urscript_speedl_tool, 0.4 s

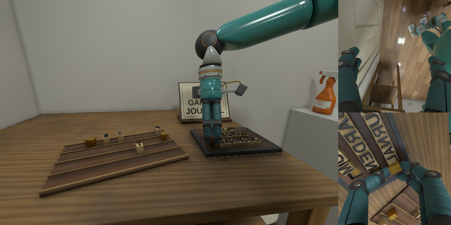R 110 162 340, 3 96 -26, -25 -25 -94, 13, tips 0 -16 145, 12 17 147, -12 12 145. L -301 -76 -274, -1 100 0, 96 1 27, 126, tips 0 75 145, 12 -74 147, -12 -74 147. Base. Head -46 16. Camera 199, 0 27 96, 100 0 0

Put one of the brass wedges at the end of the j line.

speedl(in_tool([0.002, 0.004, 0.004, 0.31, -0.12, 0.00]), a=5) # right
rq_move(254) # right
set_thumb([0.000, 0.000, 0.000]) # right
set_index([0.000, 0.000, 0.000]) # right
set_middle([0.000, 0.000, 0.000]) # right
speedl(in_tool([0.000, 0.000, 0.000, 0.00, 0.00, 0.00]), a=5) # left
rq_move(0) # left
set_thumb([0.000, 0.000, 0.000]) # left
set_index([0.000, 0.000, 0.000]) # left
set_middle([0.000, 0.000, 0.000]) # left
set_base([0.000, 0.000, 0.000])
set_head([0.00, 0.00])
